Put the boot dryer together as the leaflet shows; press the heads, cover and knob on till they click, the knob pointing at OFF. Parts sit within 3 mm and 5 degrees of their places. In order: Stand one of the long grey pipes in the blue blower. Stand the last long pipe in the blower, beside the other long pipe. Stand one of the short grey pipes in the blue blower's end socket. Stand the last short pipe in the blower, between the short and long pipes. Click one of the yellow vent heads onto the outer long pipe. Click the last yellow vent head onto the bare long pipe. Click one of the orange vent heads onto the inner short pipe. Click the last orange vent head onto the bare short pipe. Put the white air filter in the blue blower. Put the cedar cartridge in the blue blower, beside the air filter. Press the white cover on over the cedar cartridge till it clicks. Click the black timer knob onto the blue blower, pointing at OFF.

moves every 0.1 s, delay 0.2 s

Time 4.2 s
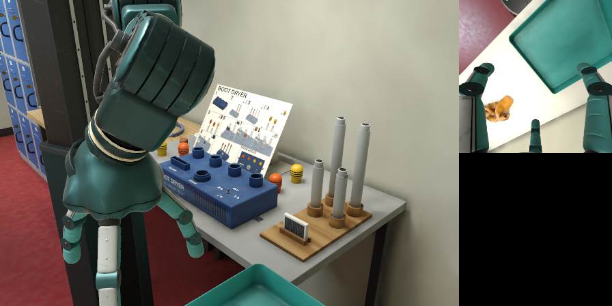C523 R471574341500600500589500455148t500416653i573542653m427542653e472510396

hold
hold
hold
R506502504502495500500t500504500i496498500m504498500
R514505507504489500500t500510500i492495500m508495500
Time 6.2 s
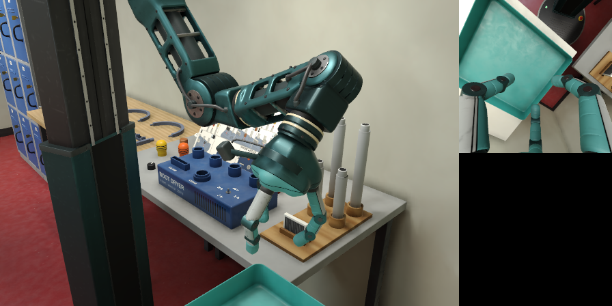C523 R518591386487599508564502576068t500453653i534520653m466520653e492553437

R530500554500475496500t500503500i499500500m501500500
R529500555501475496500t500504501
R528500556501475497500t500501500
R527499556501475497500t500501500
R526498556501475497500
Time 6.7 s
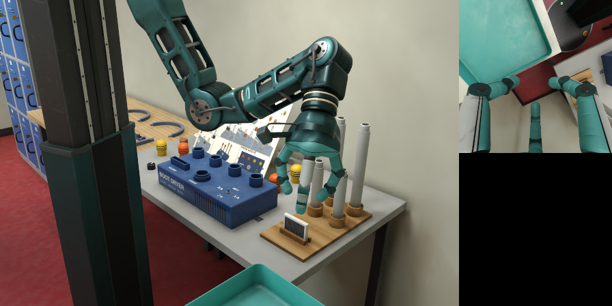C523 R536591418492600501518500598058t500461653i532518653m468518653e490563460

R525498556502475498500
R526497557502474498500
R525497557502475498500
R524497557502475499500
R524497557501475499500
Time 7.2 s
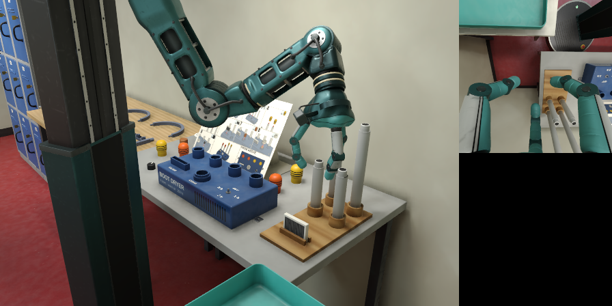C523 R550590449495600500471499596059t500461652i532519653m467519653e491564472

R524497557501475499500
R523496557501476499500
R522496558501476500500
R522495558501477499500
R521495558501477499500
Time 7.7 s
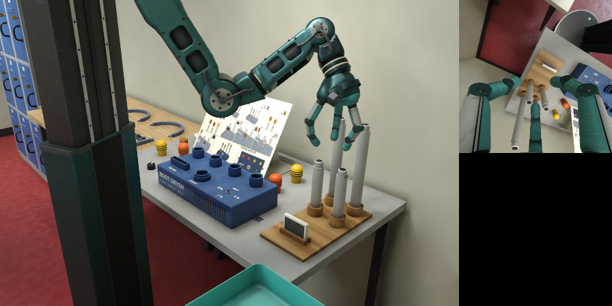C523 R563588480496600499431498572059t500461652i533519653m467519653e496562484

R521496558501478499500
R521495558501479499500
R520495557501479499500
R519495557501480499500
R517495551501483498500
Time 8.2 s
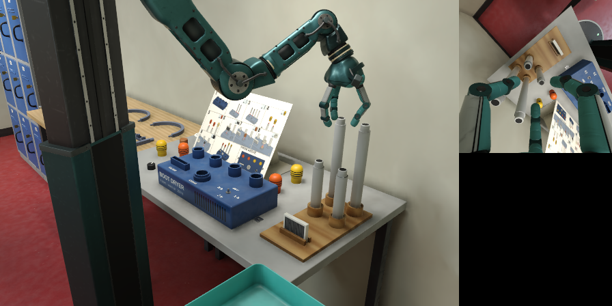C523 R574585511497600498408498538059t500461652i533519653m467519653e503554497

R514495544502486498500
R510496533502489499500
R507497522502493499500
R504499511501496499500
hold
